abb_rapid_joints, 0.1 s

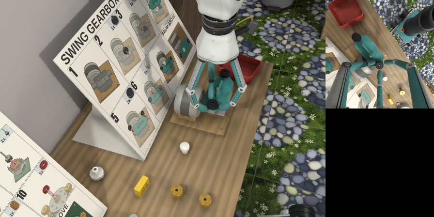R joints 132 36 -124 118 -70 68 144, 421 -87 88, 0 0 -100, -26 97 0, 32, tips 0 -23 199, 19 11 199, -20 11 200. Torso joints 261. Camera 371 425 648, 21 -63 -75, -97 -24 -6
MoveAbsJ [131.9,36.5,-123.9,118.0,-69.7,68.3,144.1], vmax, fine, tool0;
g_MoveTo 32.3;
Set_thumb [0.0,-22.7,199.5];
Set_index [18.9,11.4,199.5];
Set_middle [-19.7,11.4,199.8];
Set_torso [261.2];

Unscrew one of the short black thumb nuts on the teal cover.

MoveAbsJ [131.8,36.6,-123.8,118.0,-69.7,68.3,143.6], vmax, fine, tool0;
g_MoveTo 26.4;
Set_thumb [0.0,-17.7,199.5];
Set_index [14.9,8.4,199.5];
Set_middle [-14.8,8.4,199.8];
